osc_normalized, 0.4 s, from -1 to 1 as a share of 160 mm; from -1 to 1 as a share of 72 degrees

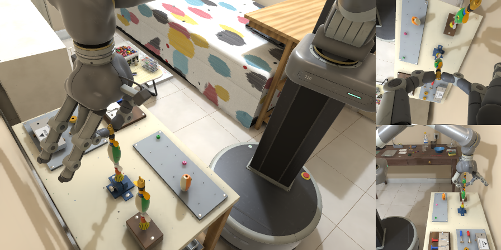R 653 -309 219, 0 0 -100, 100 -3 0, 11, tips 0 -18 158, 30 125 157, 0 16 160, -30 124 157. Base. Camera 888 0 623, -62 -34 -71, -56 82 9

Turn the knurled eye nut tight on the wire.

[0.000, 0.002, -0.009, -0.001, -0.001, 0.037, 1.00, 0.000, 0.018, -0.017, 0.000, -0.041, 0.035, 0.000, -0.048, -0.031, 0.000, -0.033, 0.029, 0.000, 0.000, 0.000]
